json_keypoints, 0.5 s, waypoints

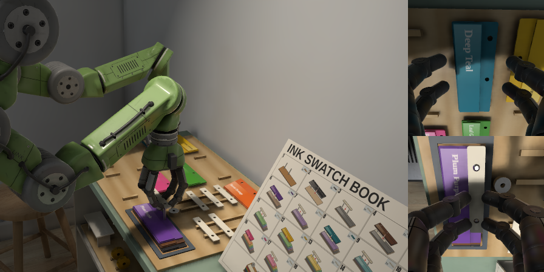R 386 -108 810, 0 0 -100, 100 3 0, 10, tips 18 -12 146, 18 14 146, -18 13 146, -18 -13 146. L 542 284 796, 0 0 -100, 100 -1 0, 68, tips 18 42 147, 18 -42 147, -18 -42 146, -18 42 146. Base. Camera -11 -978 1368, 46 80 -38, 88 -48 5
{"right": {"points": [386.0, -107.7, 929.7, 370.4, -108.5, 809.7, 400.7, -107.6, 809.6], "thumb": [18.5, -12.1, 145.6], "index": [18.4, 14.2, 145.5], "middle": [-18.4, 13.4, 145.6], "ring": [-18.4, -13.0, 145.5]}, "left": {"points": [541.8, 284.0, 915.7, 586.0, 283.4, 795.8, 498.2, 283.9, 795.6], "thumb": [18.4, 42.0, 146.6], "index": [18.4, -41.8, 146.6], "middle": [-18.4, -41.8, 146.4], "ring": [-18.4, 42.3, 146.4]}, "base": [0.0, 0.0, 0.000]}

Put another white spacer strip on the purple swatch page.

{"right": {"points": [386.2, -108.5, 927.2, 375.8, -109.1, 807.2, 395.8, -108.5, 807.1], "thumb": [18.4, 11.8, 132.6], "index": [18.4, -19.8, 125.5], "middle": [-18.4, -20.6, 125.6], "ring": [-18.4, 20.9, 124.7]}, "left": {"points": [540.9, 284.0, 908.8, 585.2, 283.5, 788.9, 497.2, 284.1, 788.7], "thumb": [18.4, 42.2, 146.6], "index": [18.4, -41.6, 146.6], "middle": [-18.4, -41.5, 146.5], "ring": [-18.4, 42.6, 146.4]}, "base": [0.1, -0.1, 0.000]}
